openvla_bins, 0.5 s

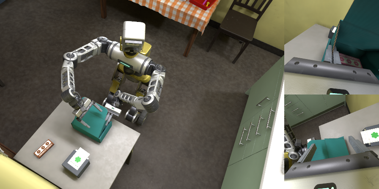R -280 137 1256, 51 63 59, -53 77 -37, 106. L -235 189 1401, -41 87 -28, -91 -42 4, 2. Base. Camera 1435, 11 -50 -86

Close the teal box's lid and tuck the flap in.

136 128 147 135 124 119 247 128 128 128 128 128 128 11 128 128 128
